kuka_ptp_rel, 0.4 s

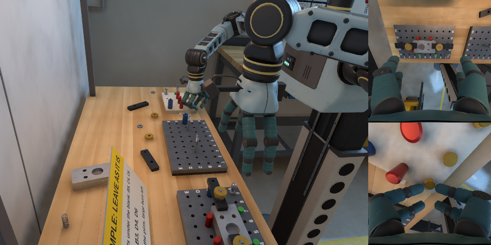R joints 60 80 -87 125 -102 70 11, 333 -285 18, -8 11 -99, -83 -56 0, 17, tips 19 -16 109, 19 16 109, -19 16 109, -19 -16 109. L joints 134 71 -120 118 -73 94 -47, 401 300 251, 0 0 -100, 0 -100 0, 112, tips 19 66 131, 19 -66 131, -19 -66 131, -19 66 131. Torso joints 739. Base. Camera 605 666 516, -20 -84 -50, -98 18 9

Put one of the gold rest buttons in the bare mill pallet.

R: PTP_REL {A1 0.00, A2 -0.02, A3 0.01, A4 -0.05, A5 0.02, A6 0.00, A7 -0.04}
R: GRIP(2.8)
R: SET_thumb({thumb_x 0.0, thumb_y 6.0, thumb_z 0.0})
R: SET_index({index_x 0.0, index_y -4.2, index_z 0.0})
R: SET_middle({middle_x 0.0, middle_y -5.4, middle_z 0.0})
R: SET_ring({ring_x 0.0, ring_y 5.4, ring_z 0.0})
L: PTP_REL {A1 -0.03, A2 -0.06, A3 0.00, A4 -0.05, A5 0.01, A6 -0.02, A7 0.00}
